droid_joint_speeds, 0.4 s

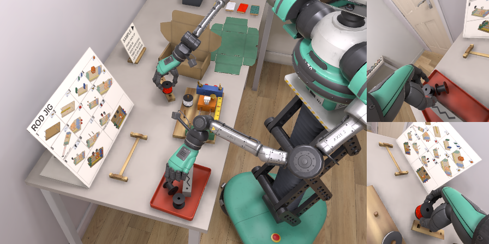R joints 53 84 -82 109 42 -37 58, 441 -397 124, -1 0 -100, 99 -13 -1, 36, tips 15 19 124, 24 71 125, 6 70 125, -10 42 56, -22 42 51. L joints 52 11 -71 74 11 -84 89, 555 25 106, 5 -1 -100, -88 -48 -4, 28, tips 15 -17 125, 15 -77 125, 7 -44 74, -10 -41 66, -22 -39 60. Torso joints 380. Base. Camera 787 680 1157, -24 -62 -75, -93 36 1

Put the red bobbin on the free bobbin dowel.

[-0.03, -0.05, 0.09, 0.57, -0.32, -0.51, 0.48, 0.78, 0.000, 0.000, 0.000, 0.000, 0.000, 0.000, 0.000, 0.000, 0.000, 0.000, 0.000, 0.000, 0.000, 0.000, 0.000, 0.00, 0.00, 0.00, 0.00, 0.00, 0.00, 0.00, 0.70, 0.000, 0.000, 0.000, 0.000, 0.000, 0.000, 0.000, 0.000, 0.000, 0.000, 0.000, 0.000, 0.000, 0.000, 0.000, 0.000, 0.000, 0.000, 0.000]
